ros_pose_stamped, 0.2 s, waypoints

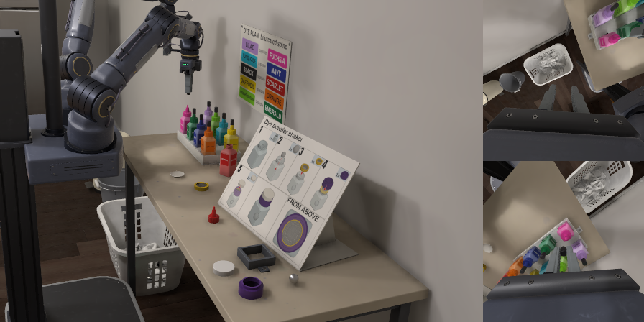R 485 174 1049, -1 0 -100, 54 84 0, 12. L 464 400 1151, 0 -1 -100, -50 -87 1, 30. Base. Camera -196 -1857 1582, 39 85 -36, 92 -39 6
right_pose: {position: {x: 0.4852, y: 0.1740, z: 1.0488}, orientation: {x: -0.279, y: -0.960, z: 0.002, w: 0.002}}
right_gripper: {position: 0.0123}
left_pose: {position: {x: 0.4645, y: 0.4003, z: 1.1512}, orientation: {x: 0.966, y: -0.259, z: 0.000, w: 0.003}}
left_gripper: {position: 0.0304}
base: {forward: 0.0000, left: 0.0000, turn_left: 0.000}

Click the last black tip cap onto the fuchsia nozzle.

right_pose: {position: {x: 0.4850, y: 0.1821, z: 1.0309}, orientation: {x: -0.262, y: -0.965, z: 0.002, w: 0.002}}
right_gripper: {position: 0.0003}
left_pose: {position: {x: 0.4643, y: 0.4001, z: 1.1514}, orientation: {x: 0.966, y: -0.259, z: 0.000, w: 0.003}}
base: {forward: 0.0000, left: -0.0002, turn_left: 0.000}
